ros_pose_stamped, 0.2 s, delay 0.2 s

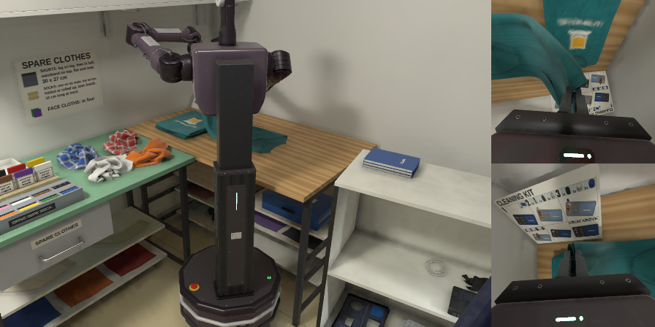R 717 -73 1114, 50 -18 -84, -71 -64 -29, 8. L 598 58 1113, 51 -18 -84, 71 64 29, 6. Base. Camera -1607 271 1661, 88 -19 -43, -20 -98 2
right_pose: {position: {x: 0.7166, y: -0.0734, z: 1.1140}, orientation: {x: -0.862, y: 0.423, z: -0.277, w: 0.031}}
right_gripper: {position: 0.0080}
left_pose: {position: {x: 0.5976, y: 0.0582, z: 1.1128}, orientation: {x: 0.424, y: 0.861, z: 0.031, w: 0.278}}
left_gripper: {position: 0.0058}
base: {forward: 0.0000, left: 0.0000, turn_left: 0.000}

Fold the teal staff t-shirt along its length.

right_pose: {position: {x: 0.6605, y: -0.1251, z: 1.1090}, orientation: {x: -0.857, y: 0.427, z: -0.285, w: 0.052}}
right_gripper: {position: 0.0060}
left_pose: {position: {x: 0.5419, y: 0.0066, z: 1.1082}, orientation: {x: 0.425, y: 0.858, z: 0.037, w: 0.285}}
left_gripper: {position: 0.0071}
base: {forward: 0.0000, left: 0.0000, turn_left: 0.001}
